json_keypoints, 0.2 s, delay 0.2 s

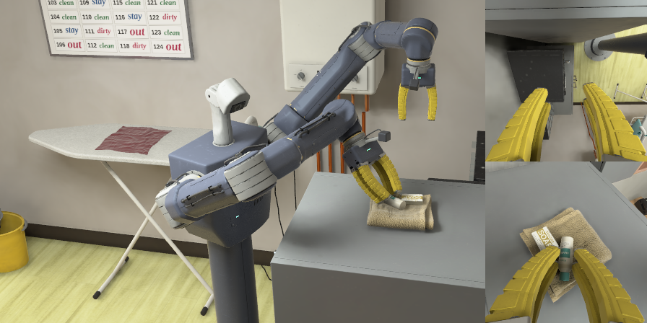R 601 -32 42, 68 -15 -72, -21 -98 0, 22. L 520 289 127, 0 0 -100, -90 -43 0, 60. Camera 1333 -1443 946, -58 68 -44, 78 62 -8
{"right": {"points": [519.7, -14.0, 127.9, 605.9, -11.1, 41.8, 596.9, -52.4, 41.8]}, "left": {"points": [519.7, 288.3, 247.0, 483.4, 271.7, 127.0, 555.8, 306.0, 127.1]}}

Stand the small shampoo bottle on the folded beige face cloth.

{"right": {"points": [519.9, -14.0, 146.3, 605.2, -14.6, 60.2, 597.7, -49.0, 60.2]}, "left": {"points": [519.8, 288.3, 247.0, 484.0, 272.0, 127.0, 555.5, 305.8, 127.1]}}
